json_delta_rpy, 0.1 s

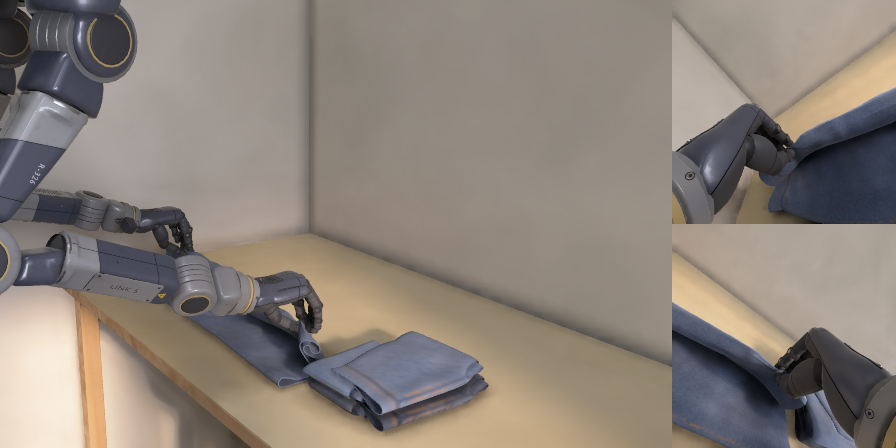R 409 -223 71, 55 0 -83, 83 0 55, 0, tips 15 35 124, 21 49 125, 3 45 125, -12 47 121, -28 49 109. L 449 278 74, 55 0 -83, -83 0 -55, 0, tips 16 -33 123, 21 -47 125, 3 -45 124, -12 -47 122, -28 -49 110. Base. Camera -256 -1179 533, 59 77 -24, 80 -60 1

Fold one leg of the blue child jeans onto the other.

{"right": {"position": {"x": -6.2, "y": 0.1, "z": -3.9}, "rotation": {"roll": 0.1, "pitch": -1.1, "yaw": 0.0}}, "left": {"position": {"x": -4.9, "y": 0.0, "z": -5.0}, "rotation": {"roll": 0.1, "pitch": -1.0, "yaw": 0.0}}}
